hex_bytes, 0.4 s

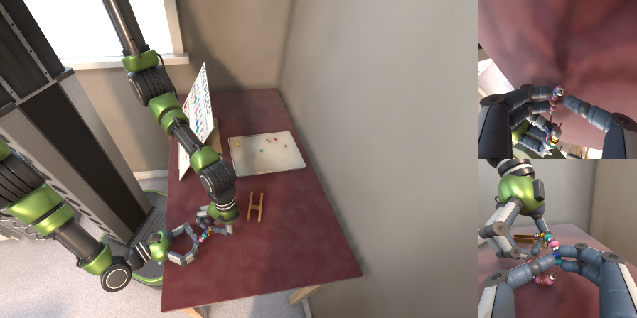R -103 681 232, 100 2 6, 7 -4 -100, 4, tips 0 -11 129, 12 9 131, -12 11 130. L -80 700 288, -43 90 -6, 83 37 -41, 17, tips 0 17 129, 12 -16 131, -12 -16 130. Base. Camera 732, 2 77 64, 100 -2 0

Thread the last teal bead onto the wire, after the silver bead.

800800800800800800FFF80080080080080080080080080080E80673D7EE7E46F4DBF8008008008008008008007F17FE800800800
